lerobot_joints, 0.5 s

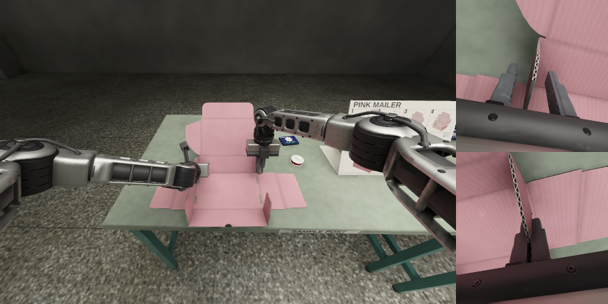R joints 80 14 -102 51 -80 84 -144, 520 -122 63, -23 0 -97, 0 -100 0, 2. L joints 74 31 -112 96 -164 60 -79, 551 123 46, 75 0 -67, 1 -100 0, 38. Torso joints 449. Base. Head 0 43. Camera 122 0 528, 73 0 -68, 0 -100 0
{"right_j1.pos": 80.2, "right_j2.pos": 13.8, "right_j3.pos": -101.8, "right_j4.pos": 50.7, "right_j5.pos": -80.3, "right_j6.pos": 84.0, "right_j7.pos": -144.3, "right_grip.pos": 2, "left_j1.pos": 74.0, "left_j2.pos": 30.5, "left_j3.pos": -111.9, "left_j4.pos": 96.1, "left_j5.pos": -164.3, "left_j6.pos": 60.2, "left_j7.pos": -78.6, "left_grip.pos": 35, "t1.pos": 449.1, "forward.pos": 0.0, "left.pos": 0.0, "turn_left.pos": 0.0, "pan.pos": 0.0, "tilt.pos": 43.0}

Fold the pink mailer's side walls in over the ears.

{"right_j1.pos": 79.6, "right_j2.pos": 13.5, "right_j3.pos": -101.9, "right_j4.pos": 49.9, "right_j5.pos": -80.3, "right_j6.pos": 83.8, "right_j7.pos": -144.8, "right_grip.pos": 0, "left_j1.pos": 78.7, "left_j2.pos": 33.9, "left_j3.pos": -111.1, "left_j4.pos": 104.9, "left_j5.pos": -152.9, "left_j6.pos": 64.1, "left_j7.pos": -83.4, "left_grip.pos": 35, "t1.pos": 448.7, "forward.pos": 0.0, "left.pos": 0.0, "turn_left.pos": 0.0, "pan.pos": 0.1, "tilt.pos": 42.9}
